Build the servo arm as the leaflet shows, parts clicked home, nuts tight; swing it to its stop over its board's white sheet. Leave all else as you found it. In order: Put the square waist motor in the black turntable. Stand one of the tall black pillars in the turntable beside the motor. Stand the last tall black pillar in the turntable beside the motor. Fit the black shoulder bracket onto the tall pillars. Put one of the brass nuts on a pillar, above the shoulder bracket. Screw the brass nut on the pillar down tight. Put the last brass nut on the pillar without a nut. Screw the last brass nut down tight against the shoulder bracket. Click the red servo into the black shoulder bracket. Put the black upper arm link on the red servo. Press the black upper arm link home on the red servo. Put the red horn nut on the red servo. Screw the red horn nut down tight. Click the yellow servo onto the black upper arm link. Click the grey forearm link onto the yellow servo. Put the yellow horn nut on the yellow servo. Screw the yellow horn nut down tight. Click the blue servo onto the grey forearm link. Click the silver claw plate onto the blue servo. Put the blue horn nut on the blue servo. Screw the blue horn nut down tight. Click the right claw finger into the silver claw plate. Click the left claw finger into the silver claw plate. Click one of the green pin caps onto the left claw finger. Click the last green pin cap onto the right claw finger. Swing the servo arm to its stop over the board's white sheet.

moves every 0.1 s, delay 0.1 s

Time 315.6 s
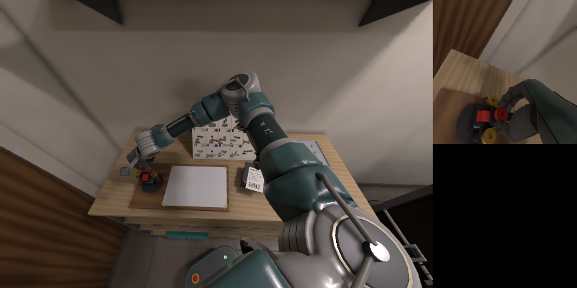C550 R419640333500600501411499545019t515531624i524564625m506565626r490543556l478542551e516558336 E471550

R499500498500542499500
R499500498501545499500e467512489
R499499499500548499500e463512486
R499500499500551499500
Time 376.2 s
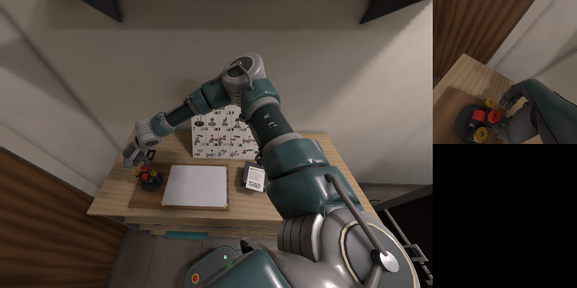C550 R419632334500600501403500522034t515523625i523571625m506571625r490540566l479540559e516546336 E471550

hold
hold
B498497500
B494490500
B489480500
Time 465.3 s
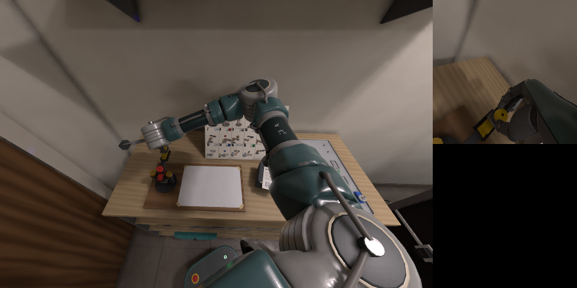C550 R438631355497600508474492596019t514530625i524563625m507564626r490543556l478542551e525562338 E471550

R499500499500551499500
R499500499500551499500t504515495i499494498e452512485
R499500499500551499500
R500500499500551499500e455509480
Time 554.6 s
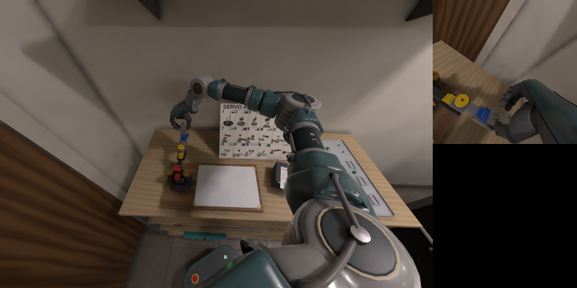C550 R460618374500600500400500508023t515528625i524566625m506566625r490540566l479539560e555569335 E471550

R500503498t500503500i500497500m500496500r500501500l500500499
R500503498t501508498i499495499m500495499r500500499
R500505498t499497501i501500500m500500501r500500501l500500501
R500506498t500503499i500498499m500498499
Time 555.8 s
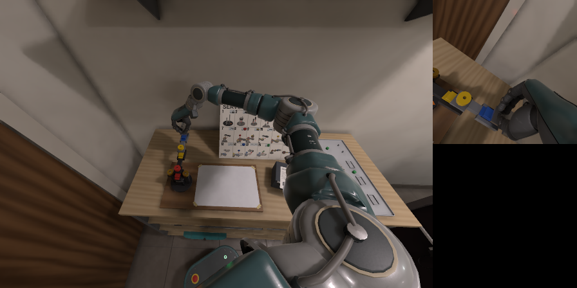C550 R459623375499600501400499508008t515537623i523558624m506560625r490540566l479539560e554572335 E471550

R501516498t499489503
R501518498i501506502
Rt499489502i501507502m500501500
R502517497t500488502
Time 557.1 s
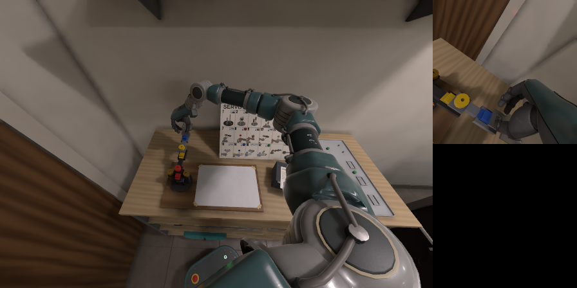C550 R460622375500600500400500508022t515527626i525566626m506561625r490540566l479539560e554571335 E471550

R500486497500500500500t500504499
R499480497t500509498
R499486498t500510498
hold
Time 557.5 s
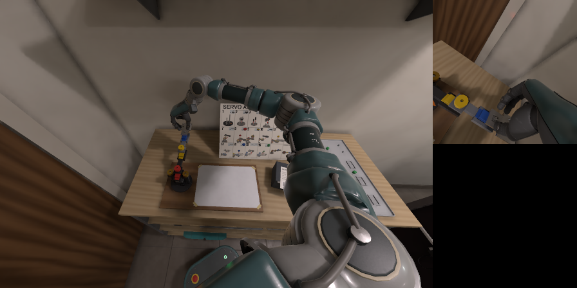C550 R460617374500600500400500508019t515528626i524561626m506561625r490540566l479539560e555569335 E471550

Rt500503499
hold
R502500497500501500500t500498500i500502500m500502500
R514501492500506500500t500492500i500508500m500508500
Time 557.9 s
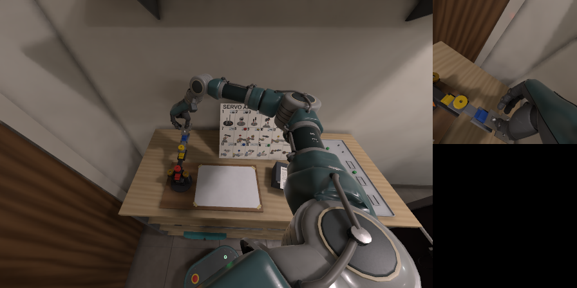C550 R460617374500600500400500508014t515532624i524561626m506561625r490540566l479539560e555568335 E471550

R529504487500513500500t500489500i500511500m500511500
R542505483500519500500
R548506481500522500500
R550507480500523500500e549491473
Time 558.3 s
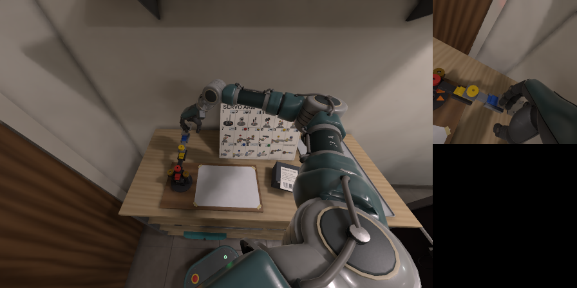C550 R474619369500600500405500530035t515522624i524572626m506572625r490540566l479539560e568567330 E471550

R550508479500523500500
R549508479500523500500
R550508479499523500500
R551507479499524500500
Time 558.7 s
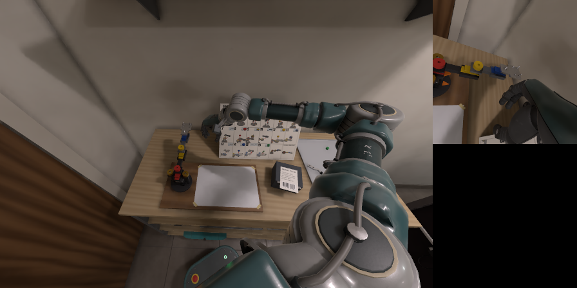C550 R496622361500600501421499561037t515521624i524572626m506572625r490540566l479539560e589564317 E471550

R551508479500524499500
R551508479500523499500
R550508480499523500500
R550508480499524500500
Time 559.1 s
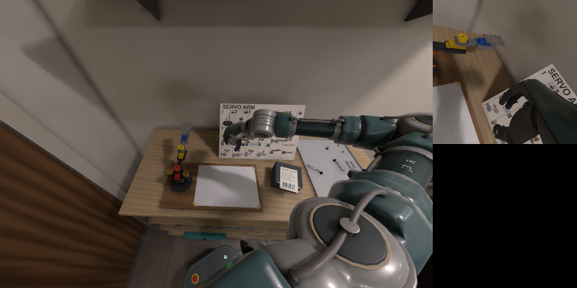C550 R519626353500600501448499585037t515521624i524572626m506572625r490540566l479539560e604560300 E471550

R551509479500524499500
R551509479500523499500e517486458
R551509479499523500500e513488458
R550509479499524500500e511486460
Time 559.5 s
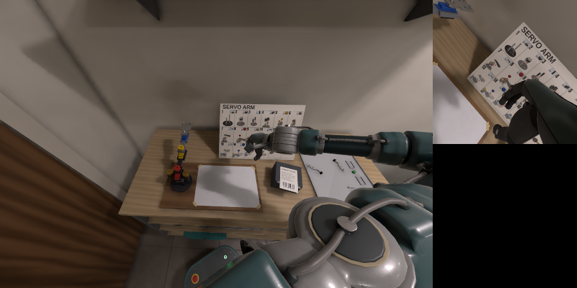C550 R542630345500600501481499598037t515521624i524572626m506572625r490540566l479539560e612553283 E471550

R550509479499524499500e508487462
R550509479500523499500e506490461
R551509479500523500500
R550509480500523500500
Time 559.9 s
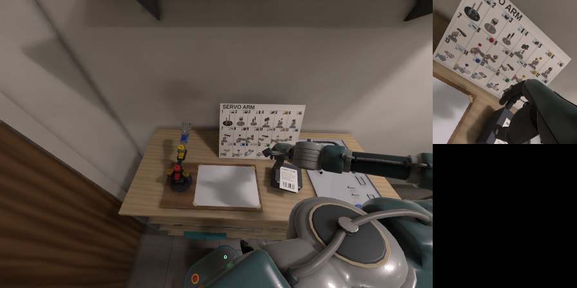C550 R564634336500600501517499599037t515521624i524572626m506572625r490540566l479539560e616548265 E471550

R550510480499523499500
R550510481499523499500
R550510481500524499500
R550510480500524499500e498501477
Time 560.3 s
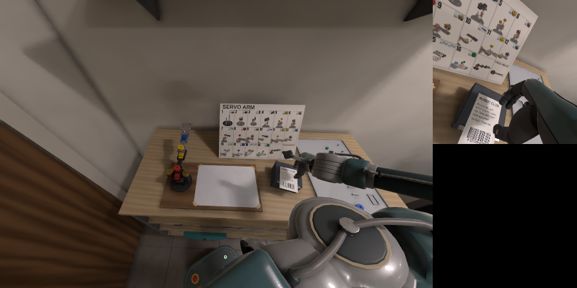C550 R587638327500600500550500587037t515521624i524572626m506572625r490540566l479539560e616544252 E471550

R550510480499523500500e498502478
R550510481499523500500
R550511481500523499500
R549511481500523499500
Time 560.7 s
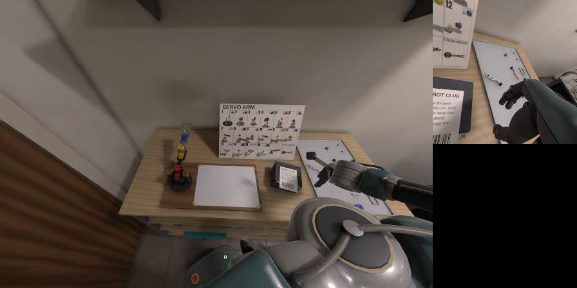C550 R609643319500600500577500564037t515521624i524572626m506572625r490540566l479539560e615545242 E471550

R549511481500523499500
R549512482500523499500
R549513481499523500500
R549514482499523500500
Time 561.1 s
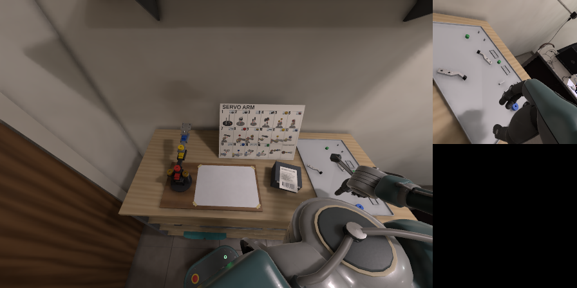C550 R632649310500600500594500533037t515521624i524572626m506572625r490540566l479539560e615546238 E471550

R547515482500522499500e502514504
R541516484500520499500e503518508
R535516487500517499500
R523518492500511499500
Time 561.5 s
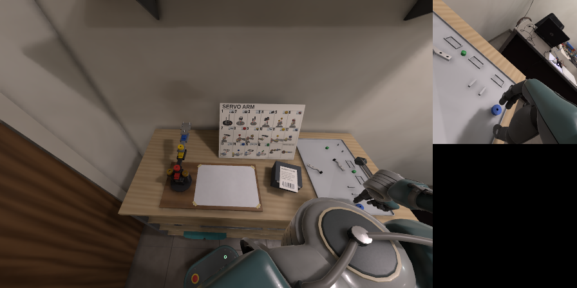C550 R651656303499600500600501502037t515521624i524572626m506572625r490540566l479539560e616551239 E471550

R512518495499506499500
R504511498
R500503499500501499500
hold
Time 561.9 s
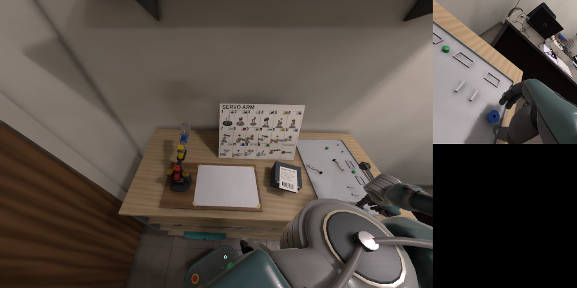C550 R657662300500600500600500493037t515521624i524572626m506572625r490540566l479539560e616556243 E471550

hold
hold
hold
R498500502
hold
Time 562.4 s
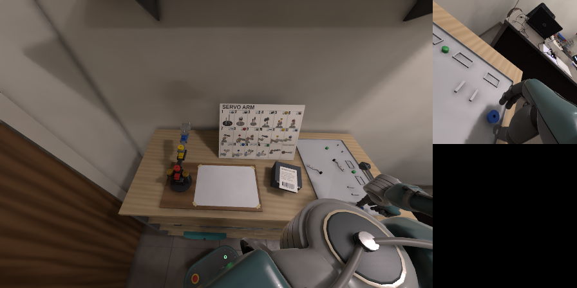C550 R657662301500600500600500493037t515521624i524572626m506572625r490540566l479539560e616556243 E471550

R498500502
hold
hold
hold
R499506500
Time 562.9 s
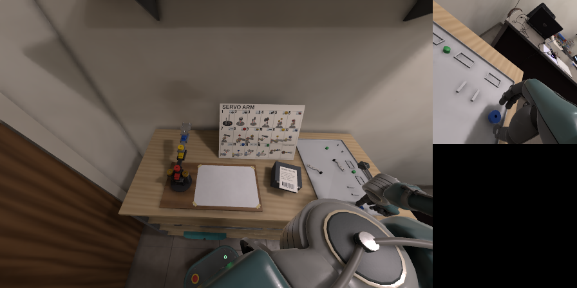C550 R656662301500600500600500493037t515521624i524572626m506572625r490540566l479539560e617557244 E471550

R500513501
R500515502
R499513501
R498508500
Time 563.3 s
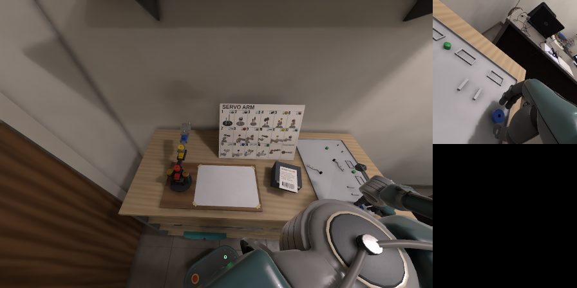C550 R657667301500600500600500493037t515521624i524572626m506572625r490540566l479539560e617559246 E471550

hold
hold
hold
Rt500506500i500493500m500495500
Rt500512500i500487500m500489500
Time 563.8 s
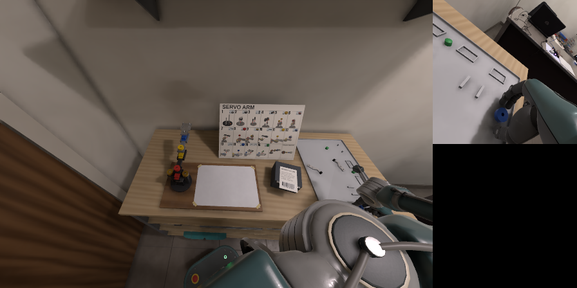C550 R657669301500600500600500493037t515521624i524572626m506572625r490540566l479539560e617561247 E471550

Rt500512500m500488500
Rt500505500m500495500
Rt501501499
Rt501508498i499494498m500498499r500500499l500500499
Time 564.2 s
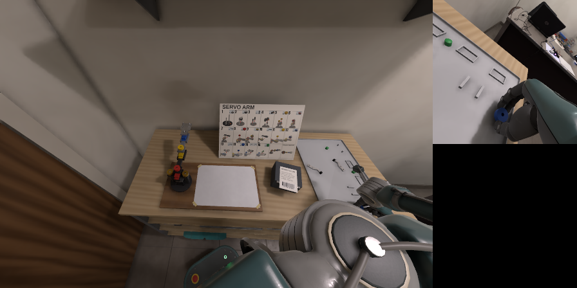C550 R657669301500600500600500493021t514528625i525563627m506563626r490540566l479539560e617561247 E471550

Rt502514496i498492497m500495498r500500497l500500497
Rt502517495i498491497m500494497l501500497
R499498500r500500497
R499495500i498489497m499494498r500500497l501501498
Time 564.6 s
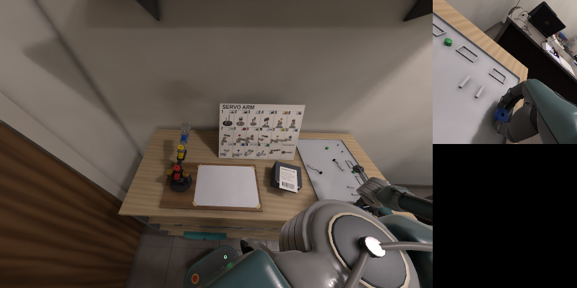C550 R657669301500600500600500493019t514529624i524563626m507562625r490540564l479539557e617561247 E471550

R498491500l501500498
R498485500r500500497l500500498
R499485500r500500497l500500498
hold
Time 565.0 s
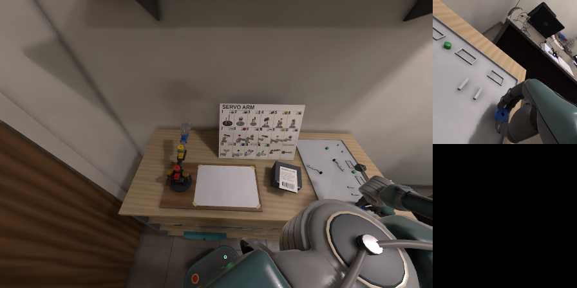C550 R657665301500600500600500493018t514529624i524562626m506562625r490540561l479540555e617558245 E471550

R499498501r500501497l500501498
hold
hold
R488489504500498500500r499501499l500501499
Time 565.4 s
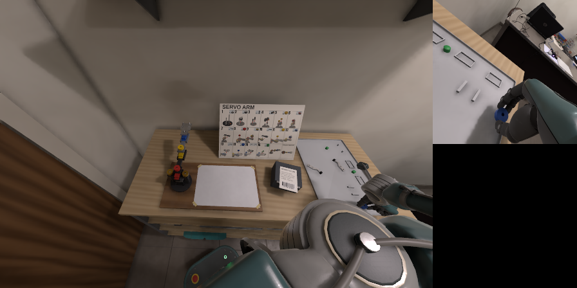C550 R657664301500600500600500493018t514529624i524562626m506562625r490540558l479540553e617557245 E471550

R475479508500496500500
R463476512500495500500
R456478516500493500500r500501499l500501499
R452480518500492500500e500494502
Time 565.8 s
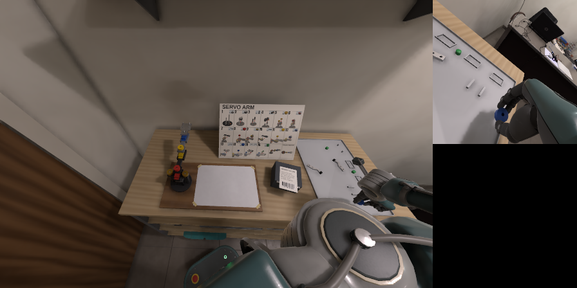C550 R648657305500600500600500498018t514529624i524562626m506562625r490541557l478541552e616553243 E471550

R451482518500492500500e500499506
R450483519500491500500e501499509
R450483519499490500500e502500511
R449483519499490501500
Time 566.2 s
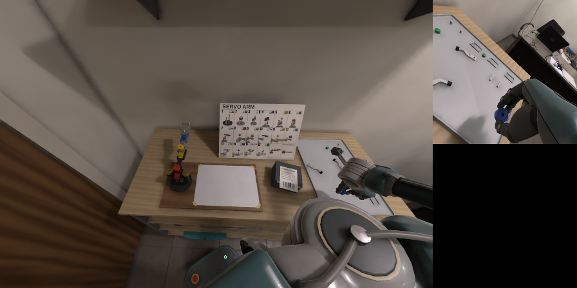C550 R627648312501600500599499511018t514529624i524562626m506562625r490542556l478542551e616550244 E471550

R449485519500489501500
R449486519500489500500
R449485519500488500500
R449486519500487500500
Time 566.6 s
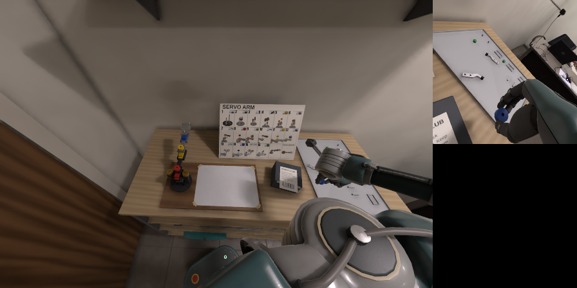C550 R605641321501600500596499526018t514529624i524562626m506562625r490542556l478542551e617551252 E471550

R449486519500487500500
R449486519500486501500e497511532
R449487519500485501500
R449487519500484500500
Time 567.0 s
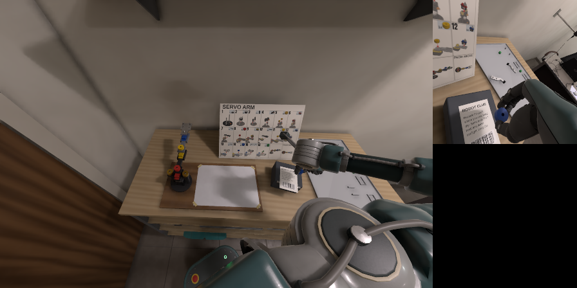C550 R583635329501600500589499545018t514529624i524562626m506562625r490542556l478542551e617554266 E471550

R449487519500483500500
R449487519500482500500
R449487518500481500500
R448487518500480500500
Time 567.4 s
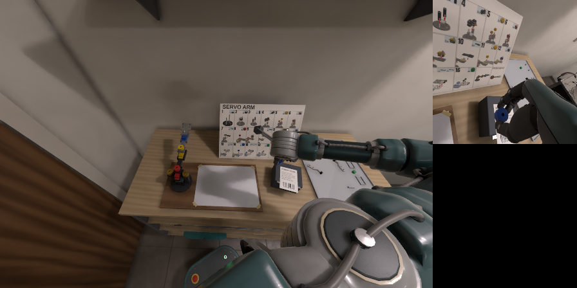C550 R561629337501600500575499566018t514529624i524562626m506562625r490542556l478542551e612557284 E471550

R449488518500478500500
R449489518500476501500
R449489518500474501500
R449488518501472500500
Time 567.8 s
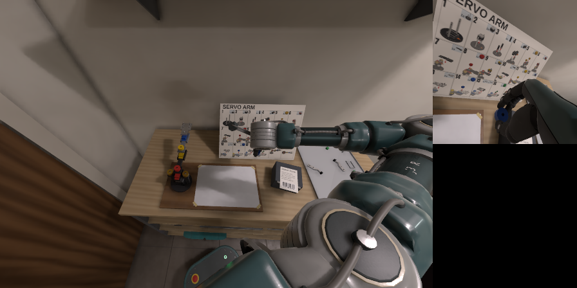C550 R539624346501600500549500587018t514529624i524562626m506562625r490542556l478542551e604559300 E471550

R449489518501470500500
R449489518500467501500
R450490517500465501500
R453491516500463501500
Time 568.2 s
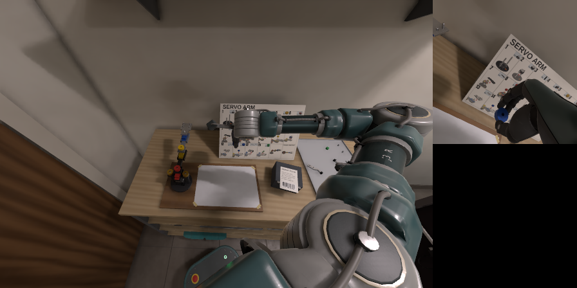C550 R514619355501600500498500600018t514529624i524562626m506562625r490542556l478542551e593560313 E471550

R455491516500462501500
R459492515501461501500e487492513
R462493513501461501500e486491513
R465494512500461501500e484495514
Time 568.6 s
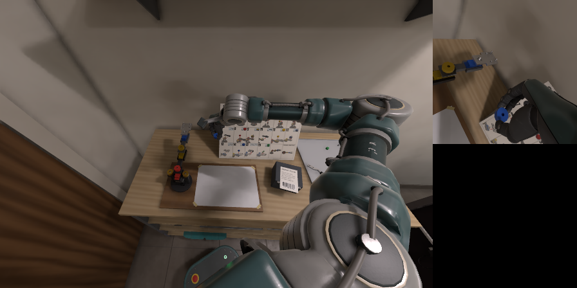C550 R497616361502600500450501587018t514529624i524562626m506562625r490542556l478542551e588559318 E471550

R468496511500461501500
R471496511500462501500
R472496510500462501500
R473497509500462501500
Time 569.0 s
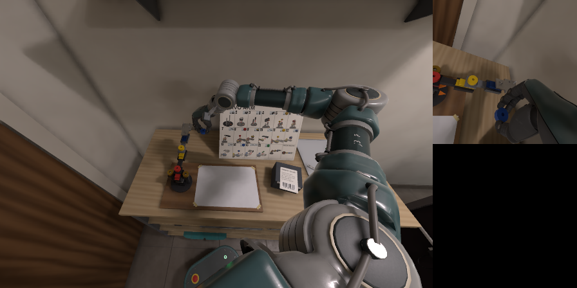C550 R482615367502600500410502544018t514529624i524562626m506562625r490542556l478542551e579558325 E471550

R475498508500461501500
R477499507500461501500e459507518
R478499506501461501500
R480499506501461501500
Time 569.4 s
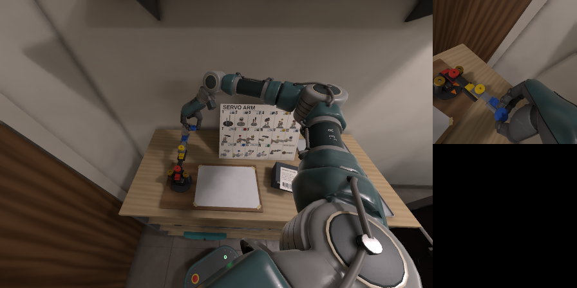C550 R470613371501600500402501480018t514529624i524562626m506562625r490542556l478542551e558561335 E471550

R481501505500462500500
R483503504500466500500
R486504503501470500500
R491508502501478500500
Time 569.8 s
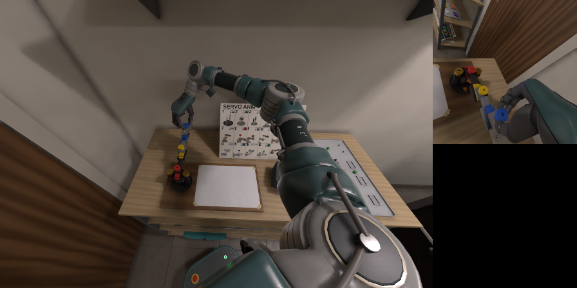C550 R463613373499600500423499436018t514529624i524562626m506562625r490542556l478542551e540563338 E471550

R494511501500486499500
R498508499500493499500
R499503498t503515496i498488496r500501500
R500500498501500500500
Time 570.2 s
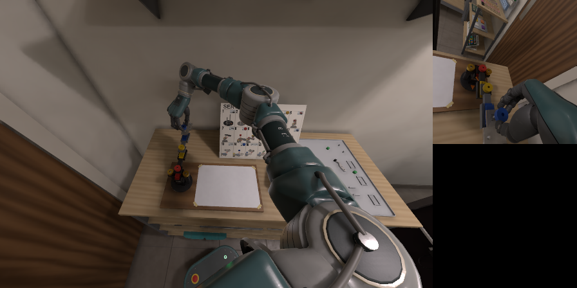C550 R461617374499600499440499420018t514529624i524562626m506562625r490542556l478542551e528565338 E471550

R500499498501500500500
hold
hold
R500501498
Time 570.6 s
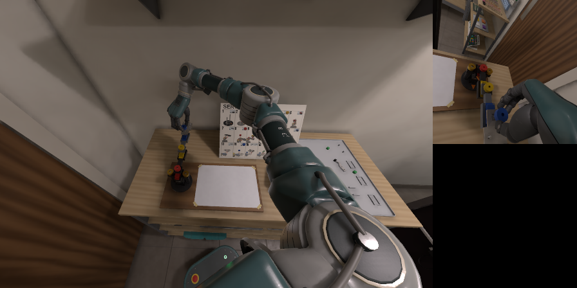C550 R460617374499600500441500420018t514529624i524562626m506562625r490543556l478542551e528565338 E471550

R500502498e495498501
R500502498500499500500
R500502498
R500504498
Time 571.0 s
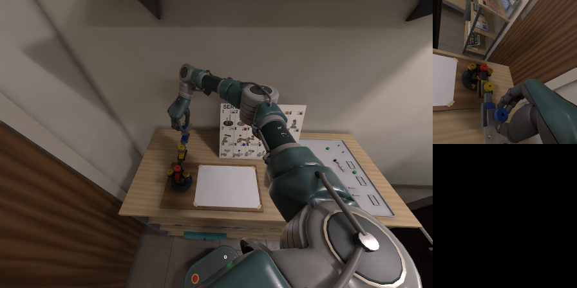C550 R460618374499600500441500419018t514529624i524562626m506562625r490543556l478542551e527565338 E471550

R500504498
hold
hold
hold
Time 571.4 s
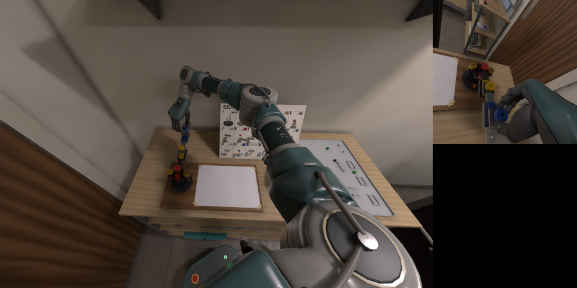C550 R461620374499600500441500419018t515529624i524562626m506562625r490543556l478542551e527566338 E471550

hold
hold
hold
R501499497
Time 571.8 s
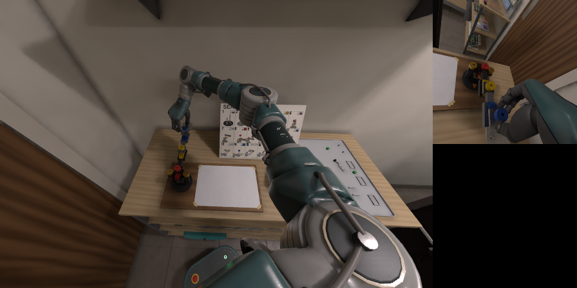C550 R461620374499600500441500419018t515529624i524562626m506562625r490543556l478542551e527566338 E471550

R501498496
hold
hold
R500502498
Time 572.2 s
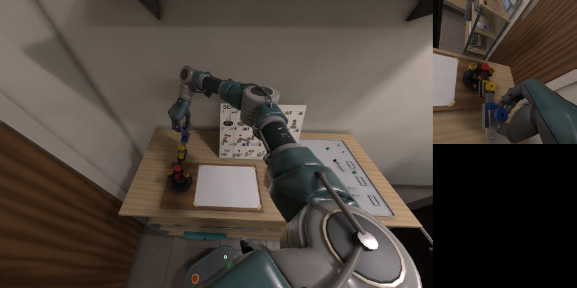C550 R461620374499600500441500419018t515529624i524562626m506562625r490543556l478542551e528566338 E471550

R500504498500503500500
R499503498500518500500
R500501498500533500500
R501501498500539500500e544498497
